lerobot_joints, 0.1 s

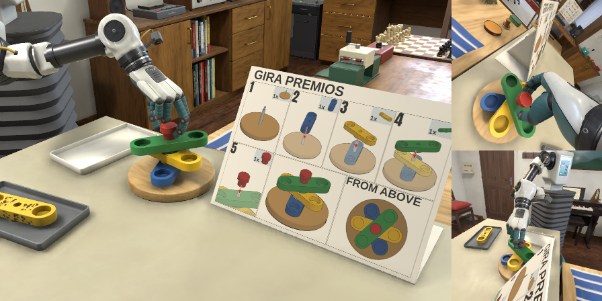R joints 17 42 87 20 -73 35, 493 -544 132, -1 -1 -100, 81 -59 0, 44, tips 15 17 124, 24 76 125, 7 76 125, -9 40 61, -22 40 54. Torso joints 378. Base. Camera 531 -1498 544, 8 89 -44, 100 -10 0
{"j1.pos": 16.5, "j2.pos": 41.9, "j3.pos": 87.5, "j4.pos": 20.1, "j5.pos": -73.3, "j6.pos": 34.6, "grip.pos": 46, "thumb_x.pos": 15.3, "thumb_y.pos": 17.1, "thumb_z.pos": 124.2, "index_x.pos": 23.9, "index_y.pos": 76.0, "index_z.pos": 125.2, "middle_x.pos": 6.6, "middle_y.pos": 76.2, "middle_z.pos": 124.8, "ring_x.pos": -9.4, "ring_y.pos": 40.1, "ring_z.pos": 60.6, "little_x.pos": -22.0, "little_y.pos": 40.3, "little_z.pos": 54.5, "t1.pos": 377.6, "forward.pos": 0.0, "left.pos": 0.0, "turn_left.pos": 0.0}

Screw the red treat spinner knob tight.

{"j1.pos": 14.3, "j2.pos": 49.8, "j3.pos": 86.3, "j4.pos": 43.4, "j5.pos": -64.2, "j6.pos": 9.1, "grip.pos": 45, "thumb_x.pos": 15.4, "thumb_y.pos": 16.7, "thumb_z.pos": 124.2, "index_x.pos": 23.4, "index_y.pos": 75.7, "index_z.pos": 125.3, "middle_x.pos": 6.4, "middle_y.pos": 76.3, "middle_z.pos": 124.8, "ring_x.pos": -9.9, "ring_y.pos": 40.2, "ring_z.pos": 62.3, "little_x.pos": -21.0, "little_y.pos": 39.4, "little_z.pos": 58.3, "t1.pos": 377.6, "forward.pos": 0.1, "left.pos": 0.0, "turn_left.pos": 0.0}
